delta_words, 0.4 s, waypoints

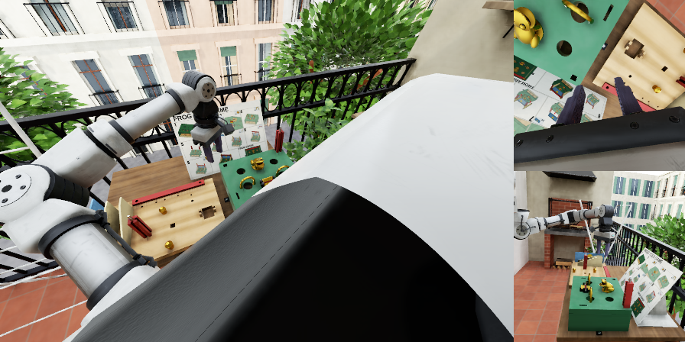R -145 392 449, -1 100 1, -39 0 -92, 46. Base. Camera 638, 0 73 68, 100 0 0

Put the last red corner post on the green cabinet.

R left 121 down 18 near 90 ccw 22 B500500500
